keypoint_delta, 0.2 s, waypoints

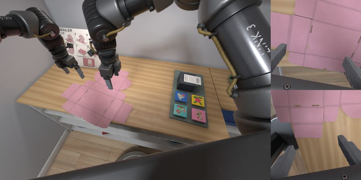R -108 391 357, 0 100 0, 20 0 98, 83. L -361 446 456, 7 100 -3, 91 -7 -40, 110. Head -10 53. Camera 643, 0 80 60, 100 0 0

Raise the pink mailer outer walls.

R491551507457500525539501476 L500514502490502504506499497
